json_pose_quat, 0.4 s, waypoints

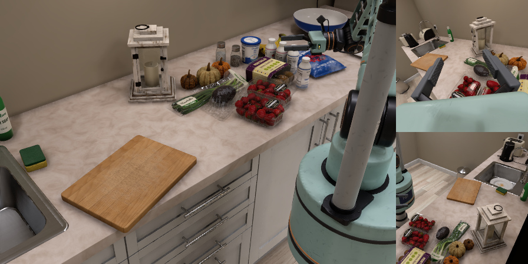R 487 -254 287, 70 71 -7, 72 -70 -1, 80. Camera -318 861 836, 62 -54 -57, -66 -75 0
{"arm": {"position": [0.487, -0.254, 0.287], "rotation": [0.268, -0.675, -0.281, -0.627], "gripper": 0.080}}

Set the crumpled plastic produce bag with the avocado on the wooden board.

{"arm": {"position": [0.497, -0.239, 0.280], "rotation": [0.253, -0.700, -0.245, -0.621]}}
